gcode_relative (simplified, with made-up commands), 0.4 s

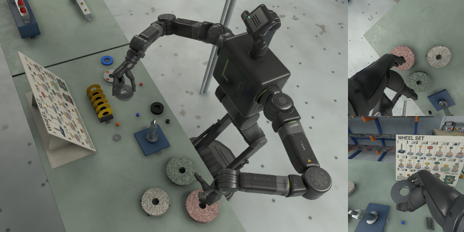R 491 -228 1091, 9 59 -80, 99 -16 -1, 55, tips 15 1 125, 14 98 126, 6 45 63, -10 43 56, -22 42 51. L 395 318 1046, 8 -75 -66, 0 -66 75, 96, tips 15 12 123, 21 -106 124, 4 -106 125, -13 -107 122, -28 -104 102. Base. Camera 849 648 2294, -35 -45 -82, -88 47 11

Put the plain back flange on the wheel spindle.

T1 G91 G1 X-29.5 Y68.9 Z-4.9 A0.3 B0.0 C16.0 S40.0
T2 G91 G1 X0.1 Y0.4 Z-0.2
